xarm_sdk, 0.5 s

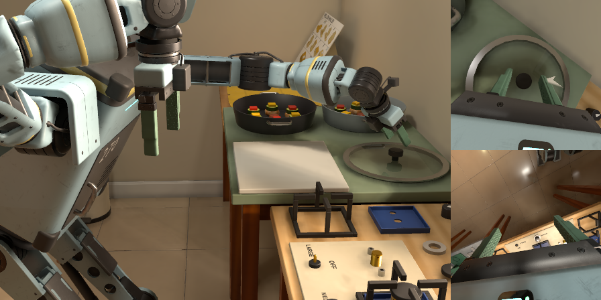R 339 -366 311, 0 0 -100, 0 100 0, 110. L 779 351 77, 49 38 -79, 62 -79 0, 56. Base. Camera 606 -1213 629, -18 91 -36, 98 19 0
right.set_servo_cartesian([338.6, -365.5, 310.6, 180.0, 0.0, -180.0])
right.set_gripper_position(850)
left.set_servo_cartesian([779.2, 351.3, 77.2, -180.0, -38.1, 38.1])
left.set_gripper_position(431)
base.move(0.0, 0.0, 0.0)

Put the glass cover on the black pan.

right.set_servo_cartesian([338.7, -365.5, 310.5, 180.0, 0.0, -180.0])
left.set_servo_cartesian([779.0, 350.9, 45.3, -180.0, -38.1, 38.2])
base.move(0.1, 0.0, 0.0)
